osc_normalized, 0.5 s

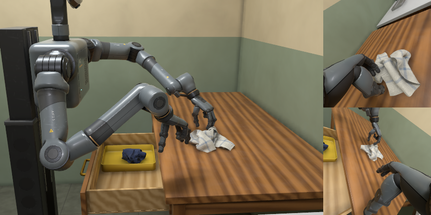R 480 -247 919, 1 1 -100, 76 65 2, 96, tips 17 -13 122, 29 106 123, 6 107 124, -13 41 67. L 650 91 869, 2 -1 -100, -83 56 -2, 38, tips 17 -19 123, 26 -74 124, 6 -74 124, -13 -40 66. Base. Camera 382 -1313 1376, 5 96 -29, 100 -5 1

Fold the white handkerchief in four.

[0.000, 0.000, 0.000, 0.000, 0.000, 0.000, -1.00, 0.000, 0.000, 0.000, 0.000, 0.000, 0.000, 0.000, 0.000, 0.000, 0.000, 0.000, 0.000, 0.002, -0.001, -0.171, 0.000, 0.000, 0.000, 0.20, 0.000, 0.000, 0.000, 0.000, 0.000, 0.000, 0.000, 0.000, 0.000, 0.000, 0.000, 0.000, 0.000, 0.000, 0.000]
